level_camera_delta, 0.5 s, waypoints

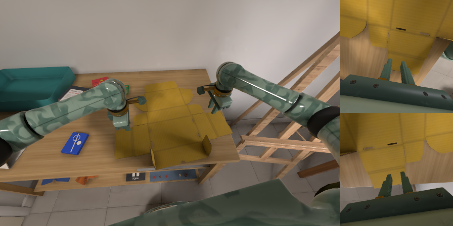R 200 496 403, -2 100 9, -29 -9 95, 24. L -182 496 312, -3 100 8, 18 9 -98, 24. Base. Head -13 53. Camera 586, 0 80 61, 100 0 0

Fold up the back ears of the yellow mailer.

R495532575487500497500 L468532568488500496500 B500500500 E500500
